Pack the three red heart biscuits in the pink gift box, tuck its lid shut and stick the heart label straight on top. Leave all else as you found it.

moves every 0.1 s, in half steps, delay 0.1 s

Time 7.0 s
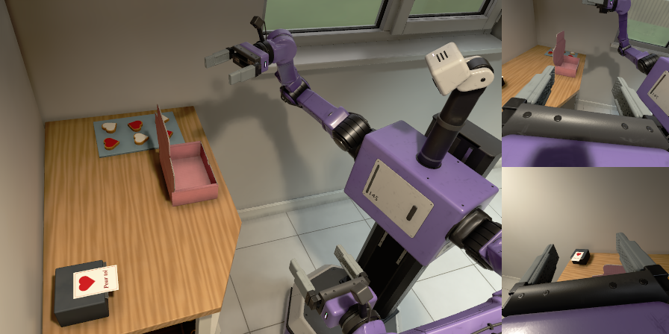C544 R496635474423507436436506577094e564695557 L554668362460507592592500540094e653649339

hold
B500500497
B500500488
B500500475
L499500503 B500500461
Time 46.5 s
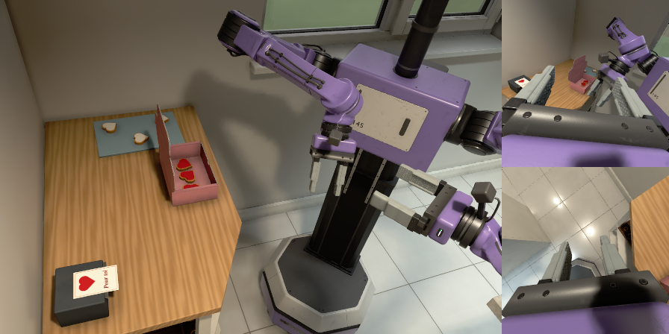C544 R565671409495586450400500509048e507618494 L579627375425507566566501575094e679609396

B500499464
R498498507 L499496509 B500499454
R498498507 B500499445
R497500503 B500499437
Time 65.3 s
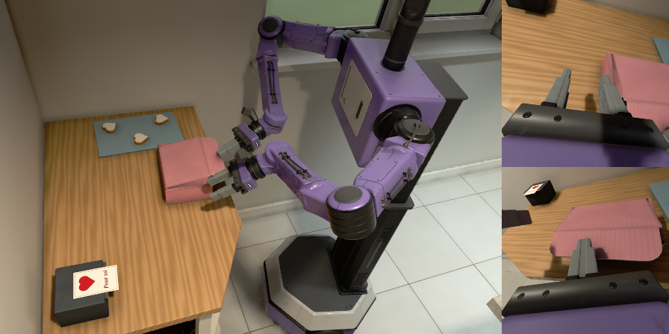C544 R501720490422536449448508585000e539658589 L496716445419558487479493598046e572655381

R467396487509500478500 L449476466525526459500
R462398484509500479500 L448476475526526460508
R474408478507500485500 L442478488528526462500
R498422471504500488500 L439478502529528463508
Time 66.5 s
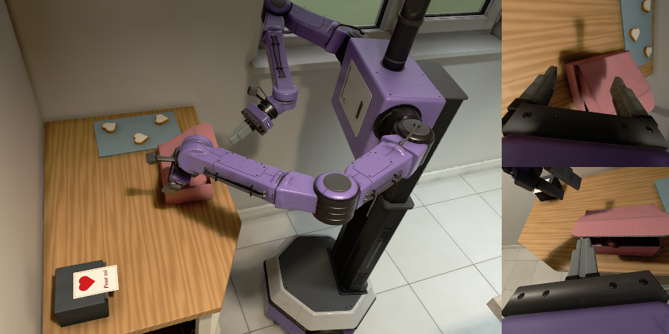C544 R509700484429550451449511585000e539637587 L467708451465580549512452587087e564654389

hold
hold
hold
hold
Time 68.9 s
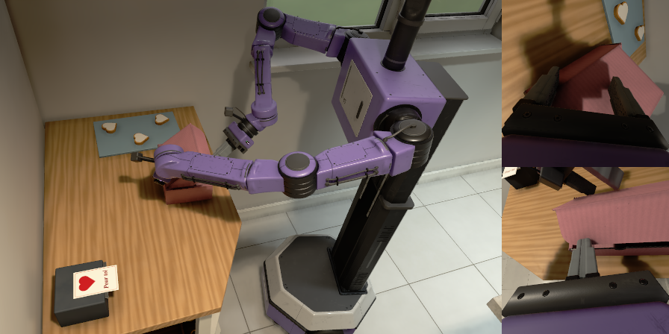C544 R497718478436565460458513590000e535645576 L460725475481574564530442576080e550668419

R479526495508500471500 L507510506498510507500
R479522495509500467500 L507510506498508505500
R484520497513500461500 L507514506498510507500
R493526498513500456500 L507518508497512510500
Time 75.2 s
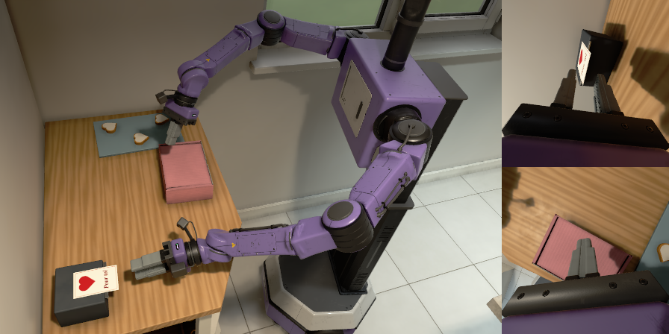C544 R463707483472589463420500560000e533643565 L455726382406516470515599507031e573668383

hold
hold
hold
L474498493500500500494
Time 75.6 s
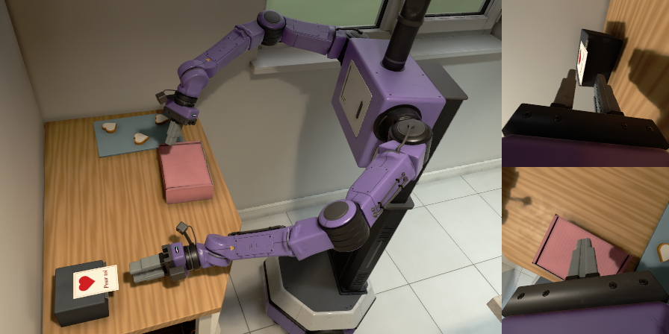C544 R463707483472589463420500560000e533643565 L454727381405514471513599504031e572669384

L449498485500500500493
L430498479
L431500481
L450498487
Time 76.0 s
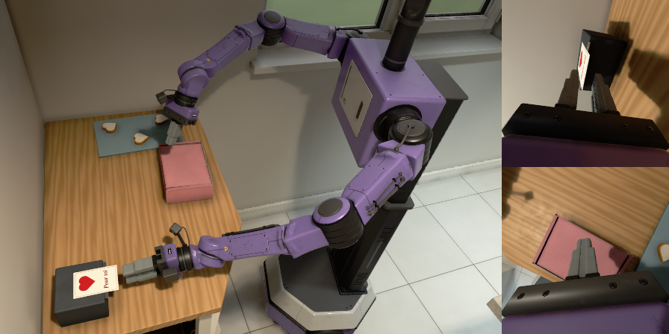C544 R463707483472589463420500560000e533643565 L449727379405514471513599504024e569671388

hold
hold
L499500498
hold
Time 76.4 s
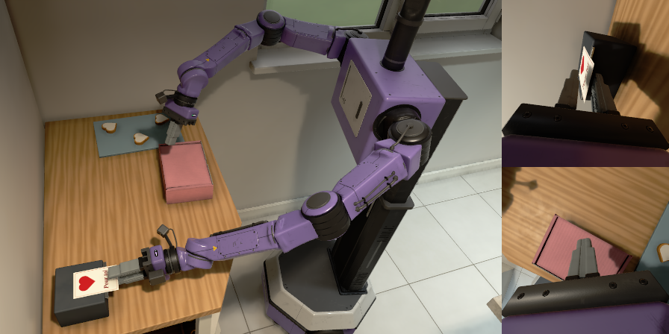C544 R463707483472589463420500560000e533643565 L442727378405514470513599504024e565673393

hold
L498500501500500500476
hold
hold
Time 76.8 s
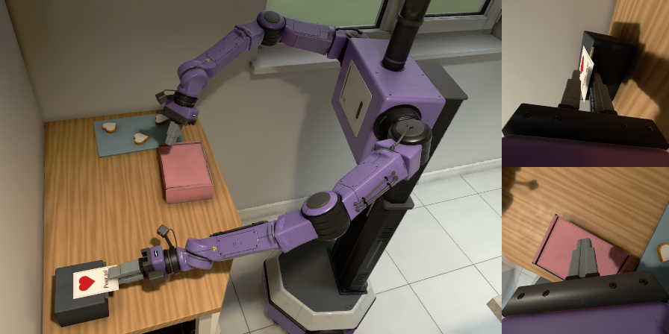C544 R463707483473589463420500560000e533643565 L442727378405514471513599504003e565673393

hold
L502496499
L505478502
L511458507
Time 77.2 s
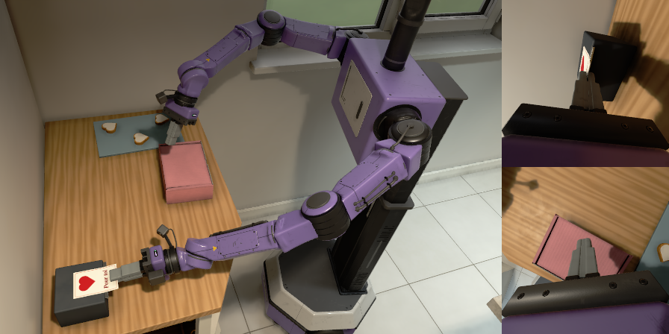C544 R463707483473589463420500560000e533643565 L442727378405514470513599504000e564673393

L530444527e533458451
L553438550e544456441
L575448579
L586460598500502500500
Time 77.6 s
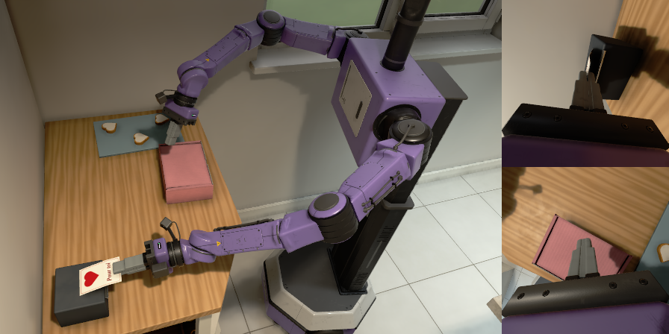C544 R463707483473589463420500560000e533643565 L446720381405514470513599504000e568668387

L590474614
L589484622
L584490631500502500500
L577496636
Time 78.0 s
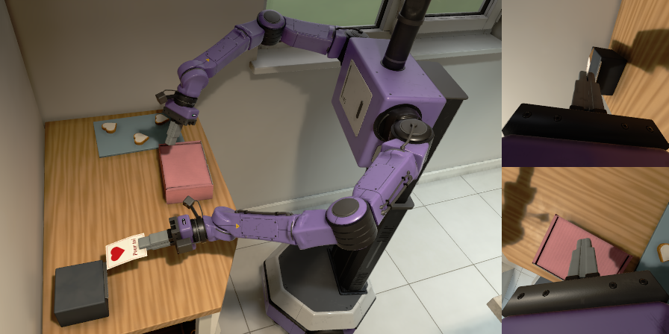C544 R463707483473589463420500560000e533643565 L459715396405514471513599504000e575663381

L570500640e482510515
L566500642501502502500
L566504642
L565502644
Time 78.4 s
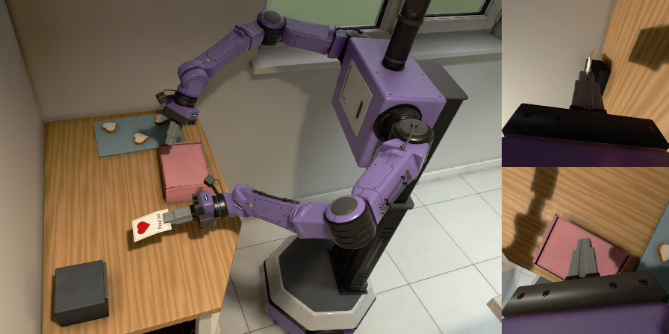C544 R463707483473589463420500560000e533643565 L470715417405514472514599504000e573663382

L561504646500502500500
L553504647e444524566
L541504649e439526581
L529504651500502500500e437528594
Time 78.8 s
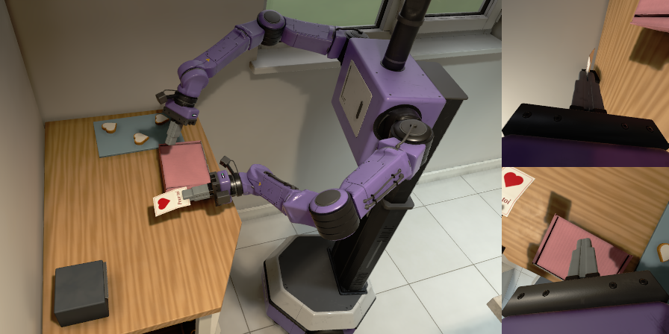C544 R463707483472589463420500560000e533643565 L479715439405514473513599504000e566666389

L517506654e437528609
L505506654e442530623
L496506653e450530628
L490506649e460528631
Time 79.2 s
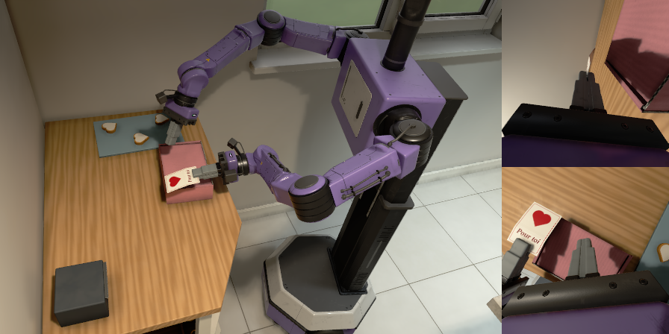C544 R463707483472589463420500560000e533643565 L483716462405514474513599504000e556670405

L492506631e472526618
L493504607
L496502568
L498502535
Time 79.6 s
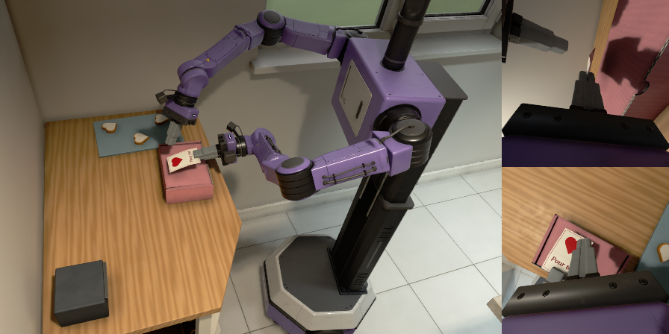C544 R463707483473589463420500560000e533643565 L481717484405514473513599504000e550674424

hold
L501500502
hold
hold
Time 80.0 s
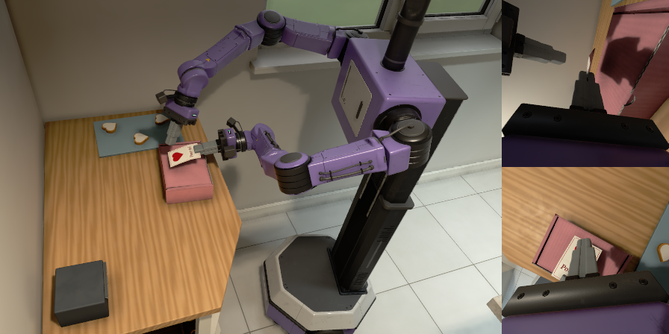C544 R463707483472589463420500560000e533643565 L481717488405514474513599504000e550675428

R511518502 L501520502
R524536502502500499500 L501540502
R539560502 L501554502
R544572503 L501550502
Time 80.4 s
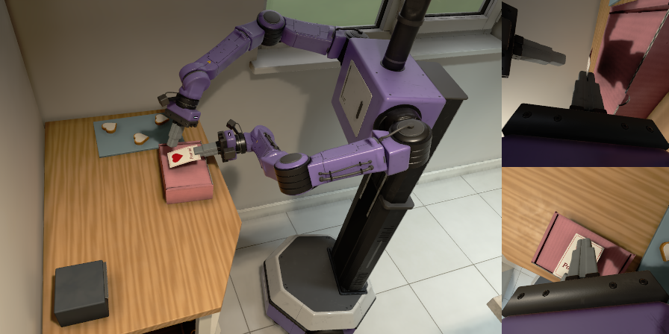C544 R465710483473589463420500560000e533644565 L481720488405514474513599504000e550676428

R538578505 L503534501
R529576502
R516562503
R509552501
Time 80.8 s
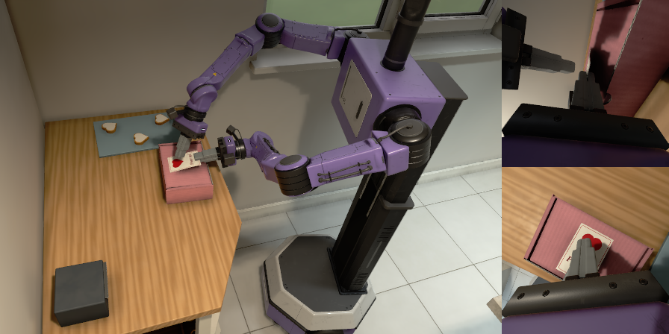C544 R470721484473589464420500560000e533647568 L481725489404514474513599504000e551679430

R503542501 L500500500
R500536500 L500500500499500498513
R500526500 L500496500
L503490501500500500503
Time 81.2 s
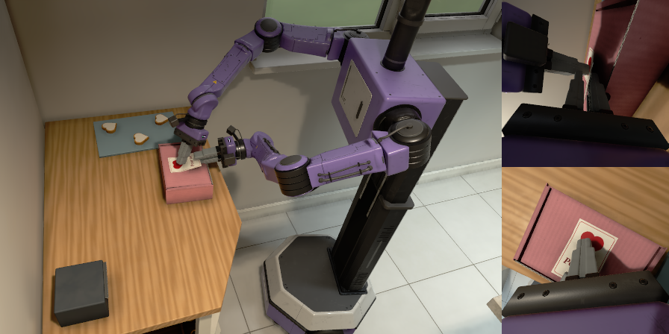C544 R471728484473589464420500560000e533651567 L481726488405514474514599504013e551680430

R500512500 L529488508
L556486511500500500504e497490497
L579476494499500498500
R500508500 L587462463500500496507
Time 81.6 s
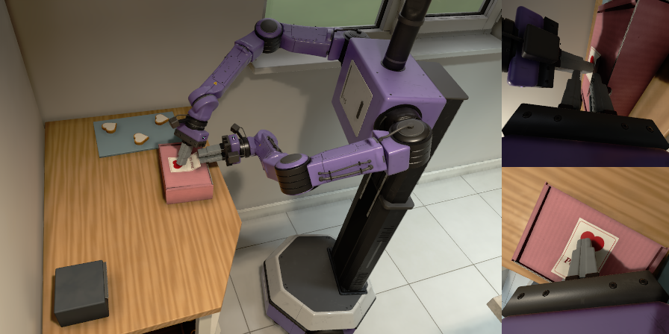C544 R471728484472589464420499560000e533652567 L486724490404514474514599504019e551678430

R500492500 L579446425502498495500
R497474499 L566436396502498493512
R486464497 L553432380502498493500e520432377
R473462491 L544432374502498493506e536438369
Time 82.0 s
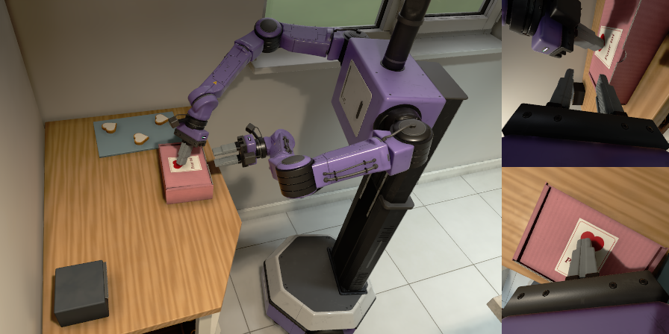C544 R471727484473589464420500560000e533651567 L498716480405517475517599505038e550671421

R463480488 L538440385e544448379
R461502487 L529450406500498496500e544460402
R469528490 L517468438
R480542497
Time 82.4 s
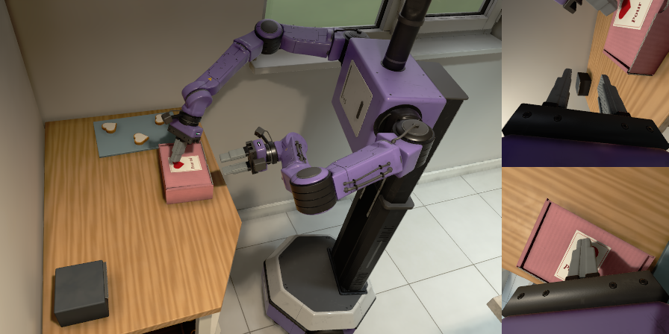C544 R465724482473589464420500560000e533651564 L504707463405520475520598505044e556662402

R492538501
R496520501 L501498497
R499494503
R503476503
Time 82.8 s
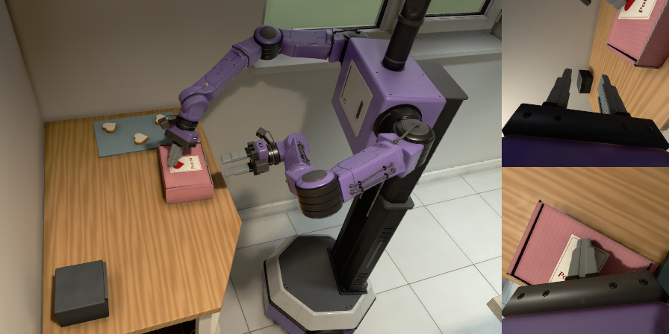C544 R464728482473589463420500560000e533654561 L505705460406521474520598505044e558661397

R529466508
R560464518
R590484524
R598504527
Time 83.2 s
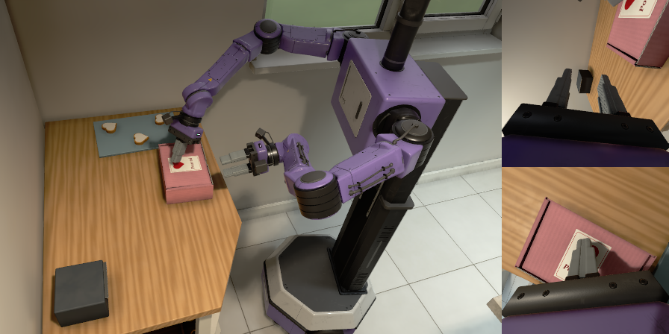C544 R468724483473589464420500560000e533651565 L504706460406521474520598505044e558661397

R576530520
R543544512
R517540504
R504522500
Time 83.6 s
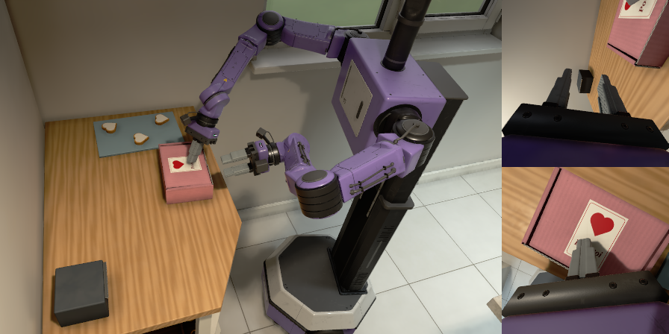C544 R479728486472589464420499560000e534648573 L505706460406521474520598505044e558661397

R503488501
R503466501502498499513
R503442501
R500424504500500500527
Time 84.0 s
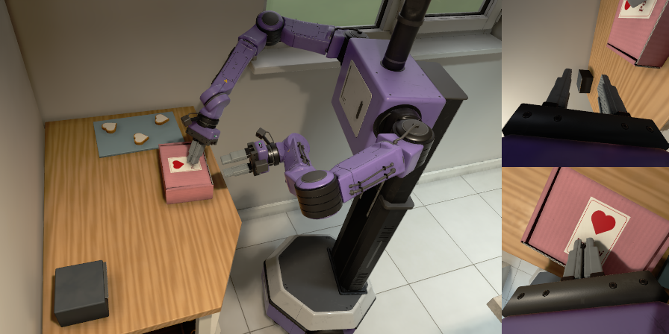C544 R480726486473589464420499559013e534648574 L505706460406521474520598505044e558661397

R501410515500506500500
R503400531500510500518
R503396548500516500500
R505400558500520500509
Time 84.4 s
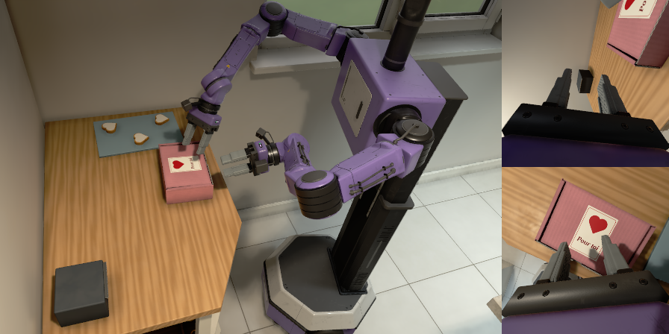C544 R480713489471589465421499562051e535641577 L505706460406521474520598505044e558661397

R504416556500518500500
R505434547499516498500
R503460531
hold
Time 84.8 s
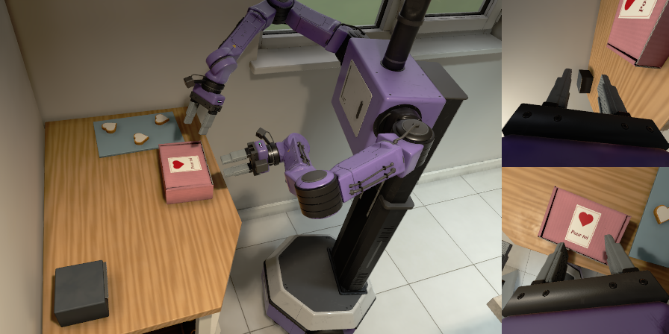C544 R480700497468589467427500569060e539633585 L505706460406521474520598505044e558661397

hold
hold
hold
hold
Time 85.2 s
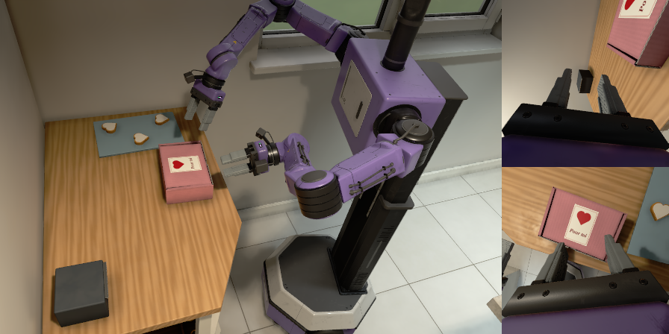C544 R480698498468589468428500570060e540632587 L505706460406521474520598505044e558661397

hold
hold
hold
hold
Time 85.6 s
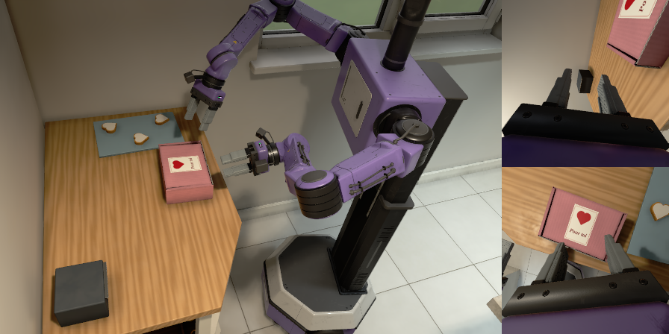C544 R480698498468589468428500570060e540632586 L505706460406521474520598505044e558661397

hold
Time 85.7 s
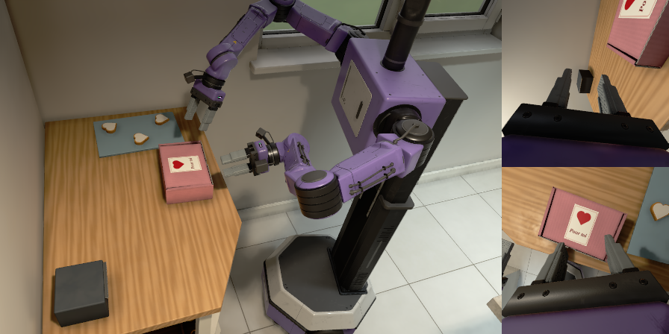C544 R480698498468589468428500570060e540632586 L505706460406521474520598505044e558661397

hold
hold
hold
hold
hold
R500498500
hold
hold
hold
R500500500
done
